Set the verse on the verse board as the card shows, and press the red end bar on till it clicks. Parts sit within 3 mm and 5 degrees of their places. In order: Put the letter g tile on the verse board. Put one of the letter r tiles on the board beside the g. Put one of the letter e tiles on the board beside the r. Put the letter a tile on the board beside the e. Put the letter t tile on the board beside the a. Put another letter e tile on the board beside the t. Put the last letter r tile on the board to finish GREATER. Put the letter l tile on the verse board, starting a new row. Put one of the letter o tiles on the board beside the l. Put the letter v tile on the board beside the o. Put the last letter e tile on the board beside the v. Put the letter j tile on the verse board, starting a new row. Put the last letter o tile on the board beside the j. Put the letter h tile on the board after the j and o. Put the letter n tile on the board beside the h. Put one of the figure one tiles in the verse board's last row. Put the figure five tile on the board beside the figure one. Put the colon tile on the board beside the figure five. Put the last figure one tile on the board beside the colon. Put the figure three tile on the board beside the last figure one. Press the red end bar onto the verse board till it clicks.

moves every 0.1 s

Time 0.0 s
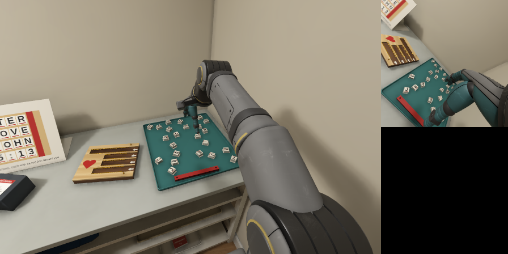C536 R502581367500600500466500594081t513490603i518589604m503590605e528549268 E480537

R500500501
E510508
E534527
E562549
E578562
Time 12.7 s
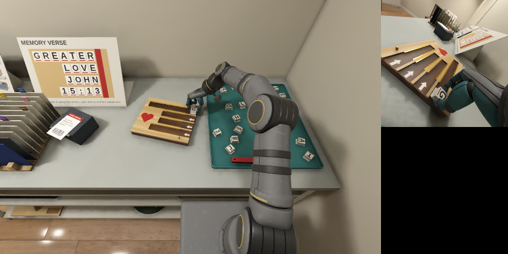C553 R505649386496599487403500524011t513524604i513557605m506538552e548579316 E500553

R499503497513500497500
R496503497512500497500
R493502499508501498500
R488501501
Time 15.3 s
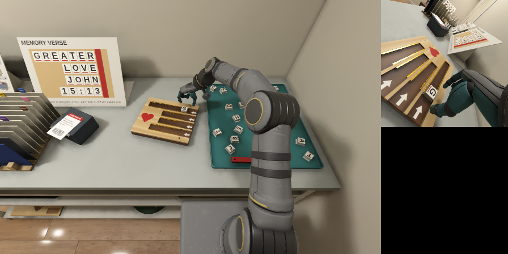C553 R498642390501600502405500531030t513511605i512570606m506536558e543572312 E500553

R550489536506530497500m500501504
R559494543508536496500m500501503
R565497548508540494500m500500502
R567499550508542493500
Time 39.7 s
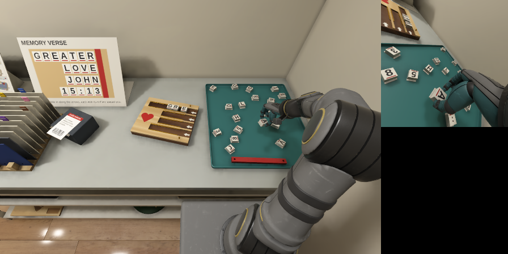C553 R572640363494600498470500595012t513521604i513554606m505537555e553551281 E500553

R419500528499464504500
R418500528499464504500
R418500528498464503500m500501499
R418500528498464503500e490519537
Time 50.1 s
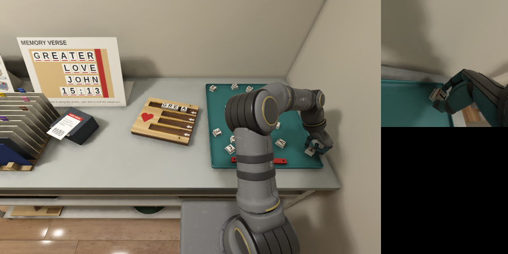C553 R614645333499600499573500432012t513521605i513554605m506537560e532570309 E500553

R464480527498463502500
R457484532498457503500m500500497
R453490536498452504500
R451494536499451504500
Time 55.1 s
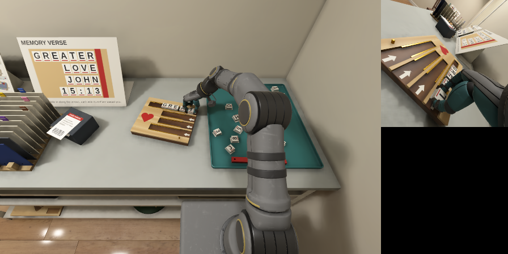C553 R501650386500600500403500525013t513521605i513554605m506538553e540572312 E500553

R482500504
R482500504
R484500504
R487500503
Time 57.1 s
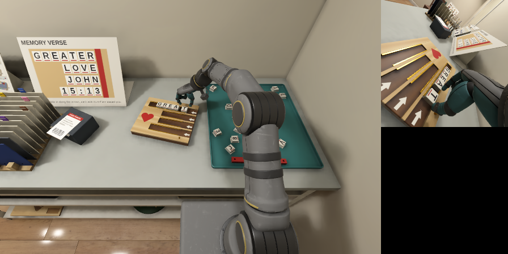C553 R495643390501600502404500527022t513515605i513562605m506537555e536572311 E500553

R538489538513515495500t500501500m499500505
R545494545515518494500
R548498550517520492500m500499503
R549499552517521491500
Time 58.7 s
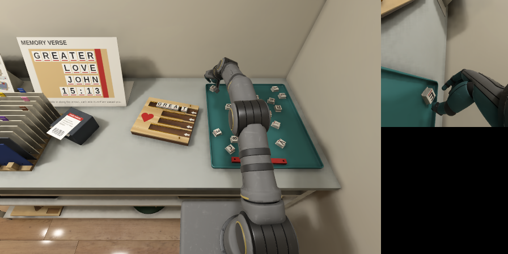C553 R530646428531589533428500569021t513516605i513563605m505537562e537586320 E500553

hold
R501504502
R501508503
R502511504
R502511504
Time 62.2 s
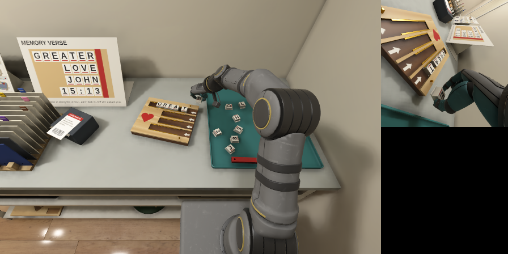C553 R510640392512594532406500534011t513523604i514556605m505537554e543561301 E500553

R483509472496490501500
R488510485497494501500
R493509494
R496507499
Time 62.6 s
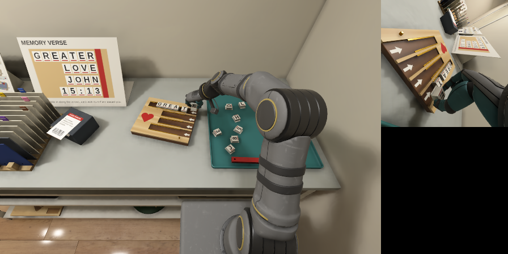C553 R505643385509595530403501526012t513523604i514556605m505538553e543560300 E500553

hold
hold
hold
hold
R501506501
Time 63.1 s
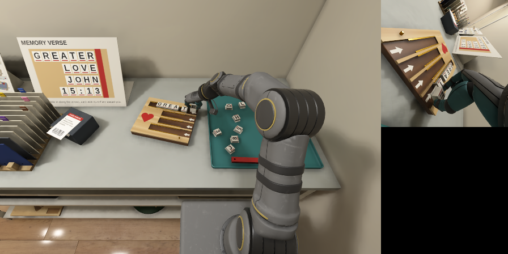C553 R505644385508595530403501525012t513523604i514556605m505538553e543560300 E500553

R501512502
R501515502
R501513502
R501508503
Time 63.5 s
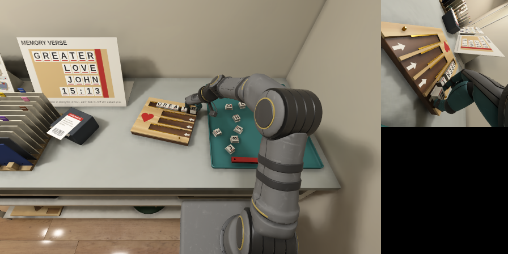C553 R505647385508595530403501525012t513523604i514556605m505538553e544562302 E500553

R502505504501500500500
R501503503506500499500
R500503500511500498500
R498504497513500497500
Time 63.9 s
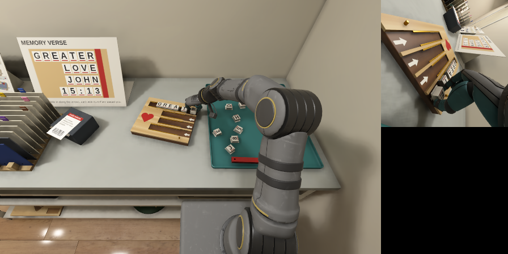C553 R505649386509594532403500525012t513523604i514556605m505538553e545562302 E500553

R497504497512500497500
R493503499508500498500
R488502501
R484500503
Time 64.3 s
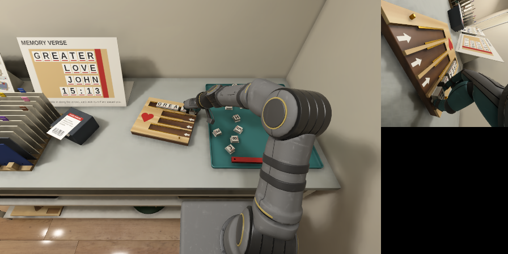C553 R504650386511589543403500525012t513523604i514556605m505538553e547562302 E500553

R482500504t502512497m500500499
R482500504
R482500504
R484500504
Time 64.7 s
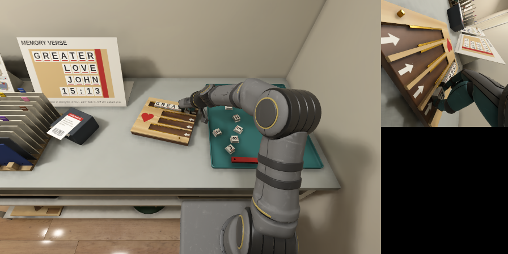C553 R497650387511589544403500525012t514522604i513556605m505538552e544563303 E500553

R488500503
R493500502
hold
hold
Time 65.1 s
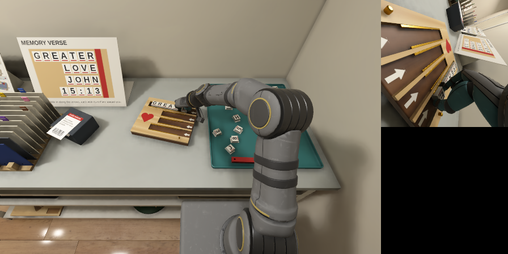C553 R494650388511589544403500525012t514522604i513556605m505538552e542563304 E500553

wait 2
Rt501509498i501491498
R500499500t500503499i500497499
Rt500499500i500501500
R500498500t500499500i500501500
R500491500t500498500i500502500
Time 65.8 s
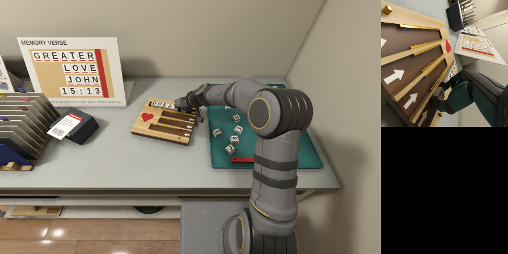C553 R494650388511589544403500525014t514521604i513557605m505538552e541563304 E500553

R501483501t500498500i500502500
R506476502499503500500t500494500i500506500m500500502
R512473503497508500500t500489500i500511500m500499505
R525476506494517499500t500489500i500511500m500498506
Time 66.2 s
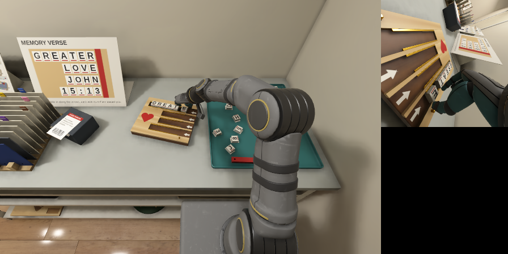C553 R495644388512589543404500528022t514516604i513563606m505537554e540561301 E500553

R536480509491527499500t499492500m500499506
R550486512488536500500m500500505
R559490514487543500500m500501504
R565493514486548500500
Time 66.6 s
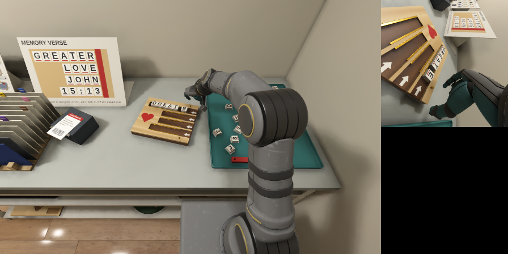C553 R509639391524594526418505557033t513508604i513570605m505536561e533558297 E500553

R568494513487550500500
R569495511489552500500
R570496510491552500500e478515512
R569497508493552501500e480518515
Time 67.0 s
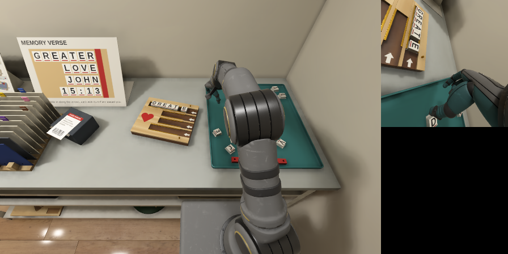C553 R527638393530595501453514587034t513508604i513570605m505537562e527561299 E500553

R569498506495552501500
R569499504498552501500
R569500503500552500500
R569500502502552500500
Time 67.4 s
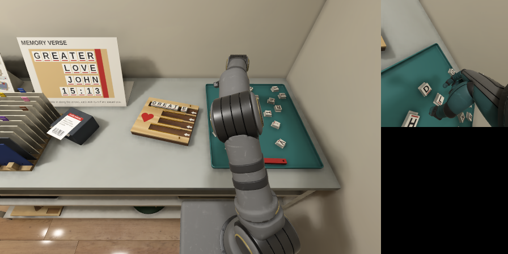C553 R551638394521595479513519597034t513508604i513570605m505537562e523568305 E500553

R569501501505552500500
R569501500507552500500
R568502499510551499500
R567502499511551498500
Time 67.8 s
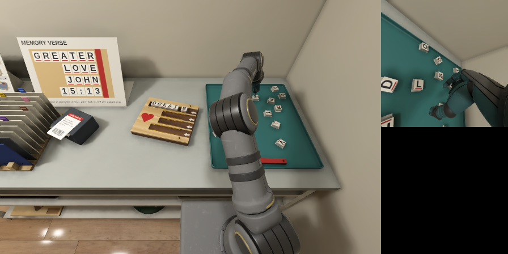C553 R572638394507597476564514576034t513508604i513570605m505537562e525576312 E500553

R566503498513550498500
R563505497514548498500
R560508497515546497500
R551513497513539497500
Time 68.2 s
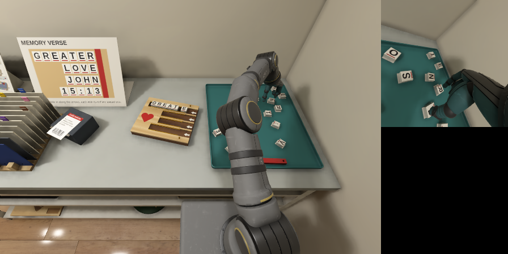C553 R592639394499599489594505534034t513508604i513570605m505537562e531585319 E500553

R542517497511532497500
R530519497508522498500
R521517497505514499500
R513512498
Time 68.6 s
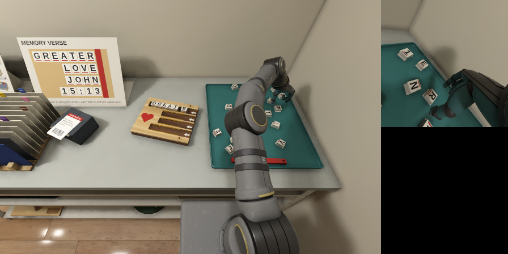C553 R603644393500600498600500507034t513508604i513570605m505537562e537592322 E500553

R507507498
hold
R501501500
hold
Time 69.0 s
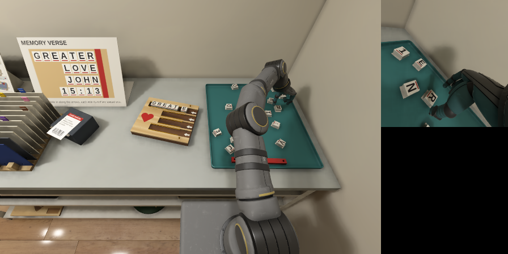C553 R605647393500600500600500503034t513508604i513570605m505537562e538594323 E500553

hold
hold
R501508501501503500500t500503500i500497500
R502516503501506500500t500505500i500495500
R502521503501506500500t500505500
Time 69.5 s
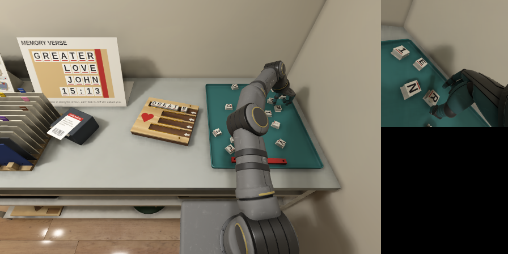C553 R605649394500600500600500500029t513510604i513567605m505537562e539595323 E500553

R502521502501505500500t500505500i500495500
R501517501t500504500i500495500
R500512501t500504500i500495500
Rt500504500i500495500
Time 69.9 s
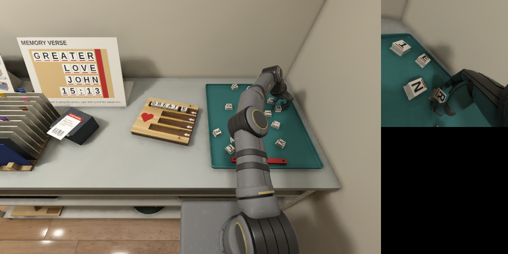C553 R606655394500600501600500496022t513515605i513562605m505537562e541599324 E500553

R500503500t500504500i500495500
Rt500504500i500495500
R500500500499500500500t500504500i500495500
R500499500t500504500i500495500
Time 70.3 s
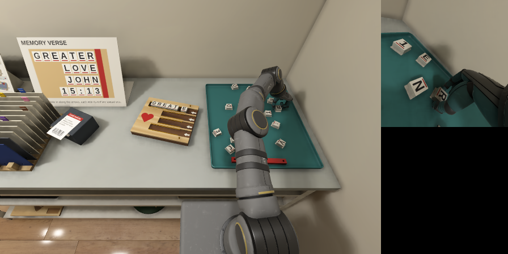C553 R606655394500600501600500496016t513519605i513557606m505537562e541599324 E500553

R501497500t500504500i500495500
R501490499t500502499i500497499
R500481500500499500500t500507499i500493498m500500499
R496474500500496500500t500511497i501489496m500500497
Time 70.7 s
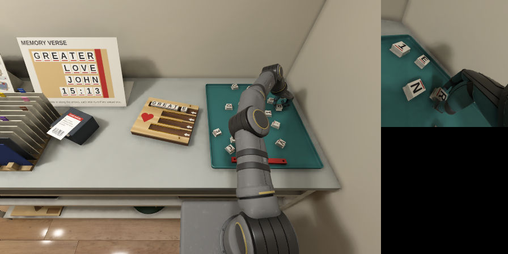C553 R606652394500600500600500497013t513520605i513555605m505537562e541599324 E500553

R490472499500491500500t501513497i502488496
R479472498500482501500t501513497i502487497m500500497e470471490
R468475497500473501500t501513497i502488497m500500497e460461482
R456478496501463502500e458452474
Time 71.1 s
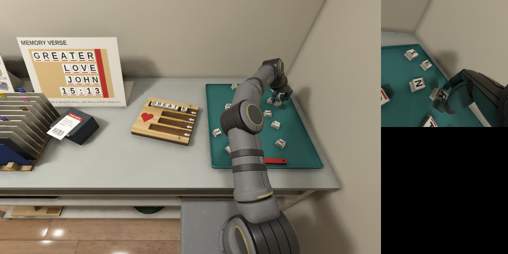C553 R599643394499600500599501517012t513521604i513554606m505537558e534590321 E500553

R448482495501456502500m500500497e466445466
R442488494500452503500
R440492494500450503500
R440496494500449503500m500500498
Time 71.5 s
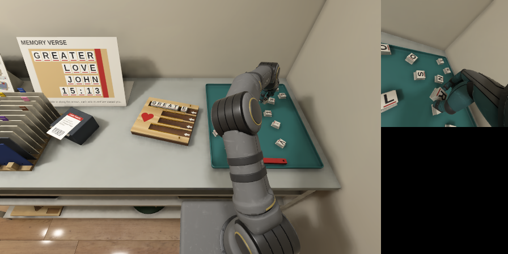C553 R581639392496600500578503563012t513521604i513554606m505537555e525573310 E500553

R440498495500449504500
R440498495501449504500
R441498495501449505500m500501498
R440497495501449505500
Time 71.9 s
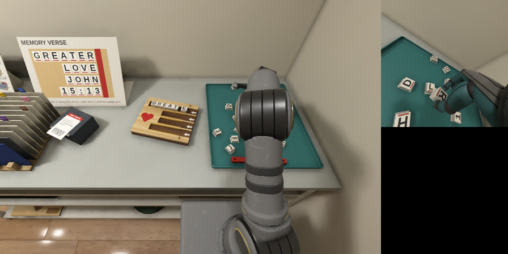C553 R562640391493600497533505594013t513521604i513554606m505538553e533561300 E500553

R440497495501449505500
R440497495501448506500
R441497495501448506500
R441498495500448506500
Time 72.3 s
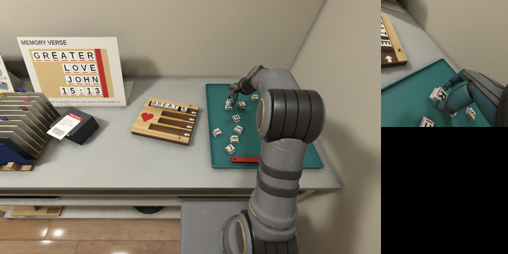C553 R543639389491599493478505597013t513521604i513554606m505538552e541558297 E500553

R440499495500449506500
R440500494500449506500e504516521
R440500494500449505500
R441500494500450505500
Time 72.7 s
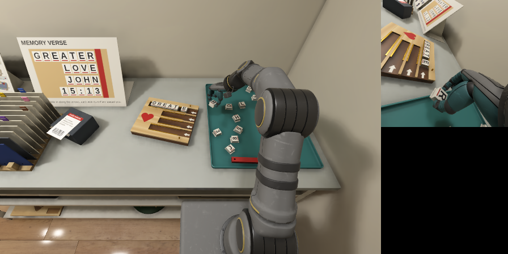C553 R524639387492599488429503571013t513521604i513554606m505538552e543562302 E500553

R444501494500453504500
R453504494499459503500
R462506495499467502500
R472509497499477502500
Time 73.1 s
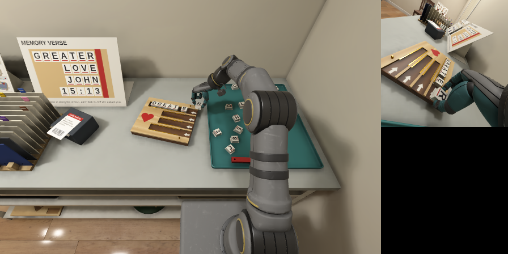C553 R510640385495599485407501537013t513521604i513554606m505538552e541571311 E500553

R480511499500486501500
R489510501500493501500
hold
R498503501
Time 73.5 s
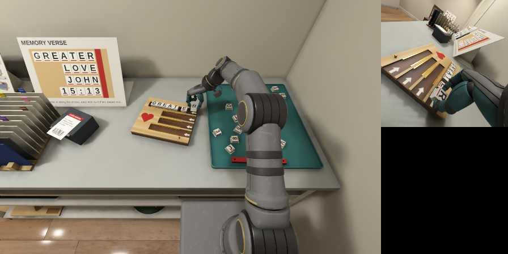C553 R505643385496599484403500525013t513521604i513554606m505538552e540575314 E500553

hold
hold
hold
R500507500501500500500
R499513499
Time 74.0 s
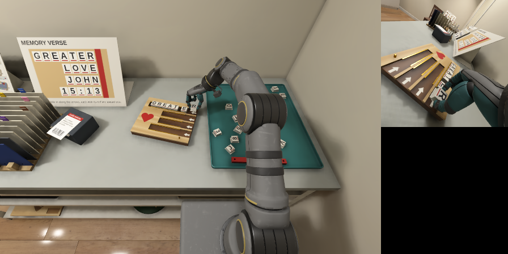C553 R505644385496599485403500525013t513521604i513554606m505538552e540576314 E500553

R499516500
R500513501
R501508503
R502504504501500499500
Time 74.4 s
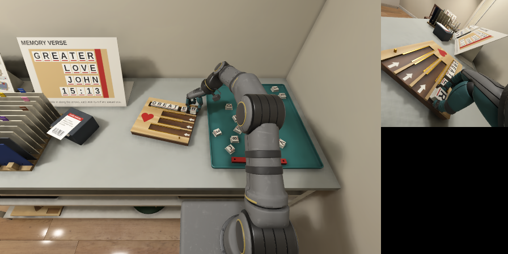C553 R504648386496599485403500525013t513521604i513554606m505538552e540577315 E500553

R501503502506500498500
R500503499511500497500
R498503497513499497500
R497503497512500497500
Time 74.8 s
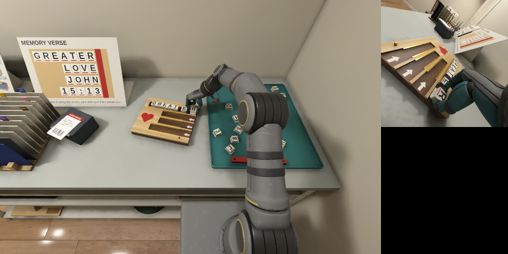C553 R504649386498600494403500525013t513521604i513554606m505538552e540574313 E500553

R493503498
R488501500504500499500
R485500502
R485499503
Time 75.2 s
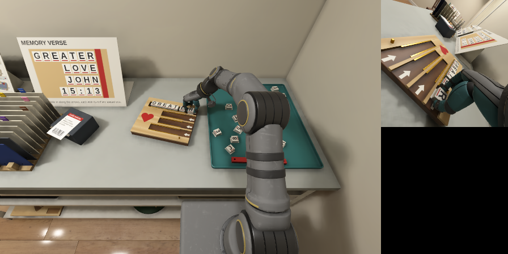C553 R501650386500600500403500525013t513521604i513554606m505538552e539572312 E500553

R487500503
R490500502
hold
hold
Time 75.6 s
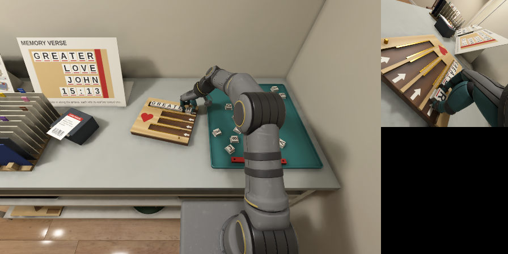C552 R495649391500600500403500525014t513519605i513552605m505538552e534571317 E500553

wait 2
R500499499
R503500499i501492497
R504500498
R505500498
